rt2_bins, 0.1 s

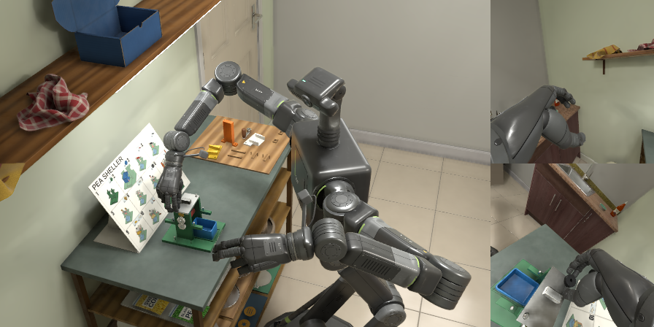R 461 -175 166, 0 -1 -100, 40 92 -1, 27, tips 15 26 124, 24 68 125, 6 68 125, -10 41 65, -21 39 59. L 334 421 508, 61 -45 -65, -80 -35 -50, 61, tips 15 -8 124, 24 -85 125, 6 -85 125, -10 -40 66, -21 -39 59. Base. Camera 406 1268 1382, -11 -80 -59, -99 16 -3

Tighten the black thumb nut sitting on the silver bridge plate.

0 128 128 128 129 128 148 198 128 130 128 128 127 128 128 127 128 128 127 129 128 128 128 128 128 128 128 128 128 91 128 128 128 128 128 128 128 128 128 128 128 128 128 128 128 128 128 128
